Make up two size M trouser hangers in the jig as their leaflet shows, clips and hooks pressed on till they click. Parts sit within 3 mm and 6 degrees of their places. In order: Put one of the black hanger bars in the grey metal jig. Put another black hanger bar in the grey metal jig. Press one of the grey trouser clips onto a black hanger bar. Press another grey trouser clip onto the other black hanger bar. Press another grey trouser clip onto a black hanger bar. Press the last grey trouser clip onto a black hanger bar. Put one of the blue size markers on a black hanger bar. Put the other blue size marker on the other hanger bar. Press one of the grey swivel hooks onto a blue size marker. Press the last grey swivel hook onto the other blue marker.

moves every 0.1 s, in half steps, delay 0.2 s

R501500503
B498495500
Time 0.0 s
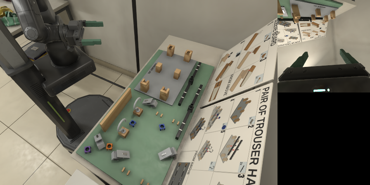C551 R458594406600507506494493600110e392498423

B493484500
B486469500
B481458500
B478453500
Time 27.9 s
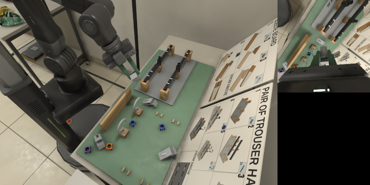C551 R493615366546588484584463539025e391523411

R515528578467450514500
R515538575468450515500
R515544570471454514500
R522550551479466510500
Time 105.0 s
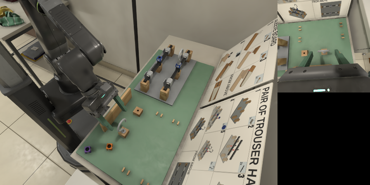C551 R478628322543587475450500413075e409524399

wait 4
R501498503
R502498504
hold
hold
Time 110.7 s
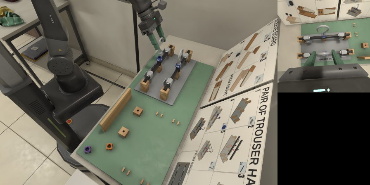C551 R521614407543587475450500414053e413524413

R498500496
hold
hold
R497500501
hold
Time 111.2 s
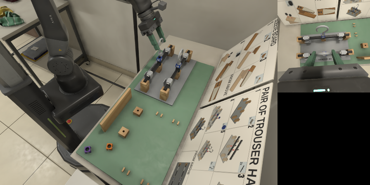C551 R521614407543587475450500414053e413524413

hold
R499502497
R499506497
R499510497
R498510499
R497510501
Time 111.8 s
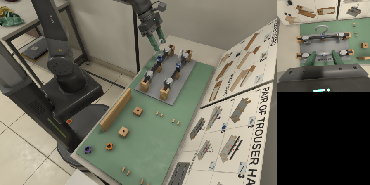C551 R521615406543587475450500414053e414524413

R497510501
hold
hold
hold
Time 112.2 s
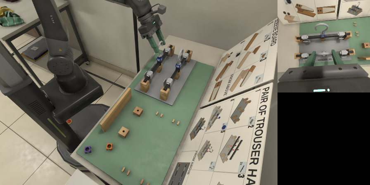C551 R521617406543587475450500414053e415524413

hold
hold
R499498502
hold
R497498501
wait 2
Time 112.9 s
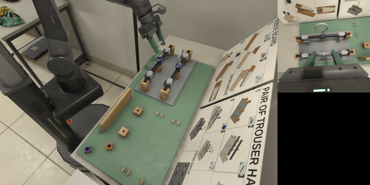C551 R521617406543587475450500414053e415524414

R500508500
R500516500
R500518500
R498516499
R500522500
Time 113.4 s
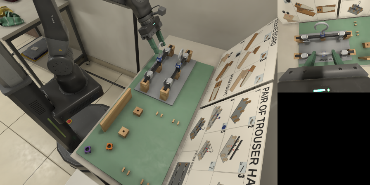C551 R521619406543587475450500414053e416524414

R501528498
R501528498502500504500
R499526497
R499516497
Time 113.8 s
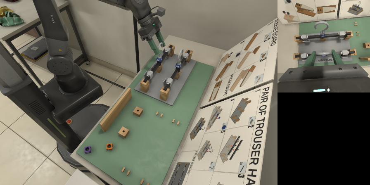C551 R521619406544586474450500414053e416524414

R498506499503500502500
R498498499
R496490499502500501500
hold
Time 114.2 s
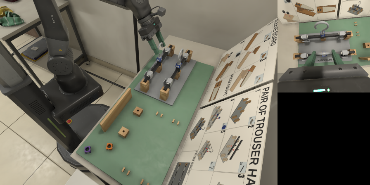C551 R521619406543586474450500413053e416524414

R498492499
hold
hold
hold
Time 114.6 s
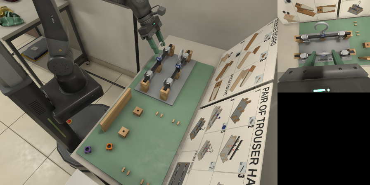C551 R520618406543587475450500413053e415524414

R497504501
R497508501
hold
R498504499500500500515
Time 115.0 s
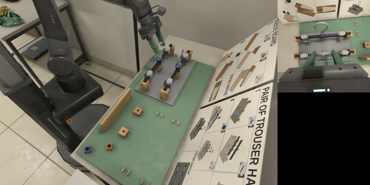C551 R520619406543587475450500414053e415524414

R498502499
hold
hold
hold
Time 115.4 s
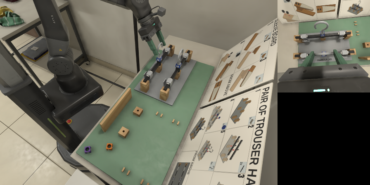C551 R520619406543587475450500414068e416524414

hold
R495478504500500500503
R487454508500500500505
R478440512
R471438514
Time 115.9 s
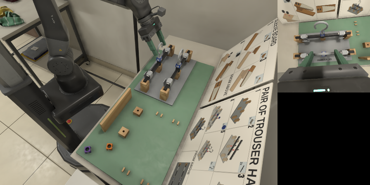C551 R520618406543587475450500414071e415524414

R461436522
R449434529
R443436532
R444442533
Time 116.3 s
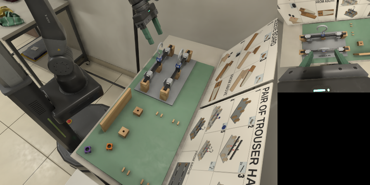C551 R513603411543587475450500414073e400523410

R453454527500500500500
R466468518
R483484511
R495494504
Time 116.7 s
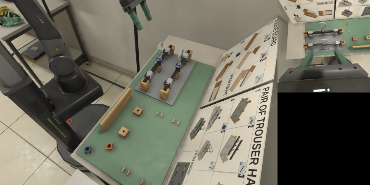C551 R503592416543587475450500413073e392523406

hold
R500500500
hold
hold
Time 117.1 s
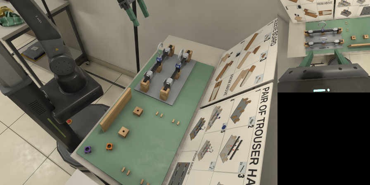C551 R501590418543587475450500413073e390523405

R502500501
R502502501
hold
hold
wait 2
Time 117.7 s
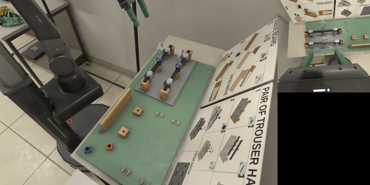C551 R501590418543587475450500414073e390523405

hold
hold
hold
hold
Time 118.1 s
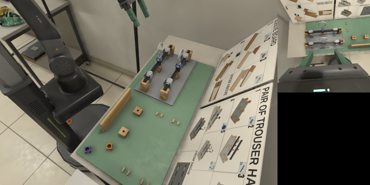C551 R501590418543587475450500414073e390523405

hold
hold
hold
hold
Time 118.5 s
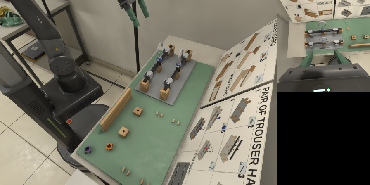C551 R501590418543587475450500413073e390523405

done
